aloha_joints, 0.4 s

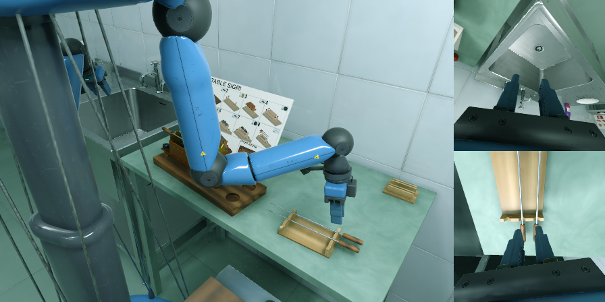R joints 69 1 109 -5 -100 27, 205 -581 100, -2 -17 -99, 99 -11 0, 22. L joints 19 -9 146 4 -102 -5, 418 316 275, 56 12 -82, -21 98 0, 36. Torso joints 830. Base. Camera -523 -521 704, 81 29 -51, 34 -94 0
[0.331, -0.154, 2.546, 0.067, -1.780, -0.082, 0.38, 1.197, 0.010, 1.894, -0.079, -1.751, 0.467, 0.24, 0.830, 0.000, 0.000, 0.000]

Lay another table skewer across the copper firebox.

[0.334, -0.154, 2.545, 0.069, -1.779, -0.084, 0.38, 1.282, 0.087, 1.710, -0.096, -1.654, 0.562, 0.24, 0.830, 0.000, 0.000, 0.000]
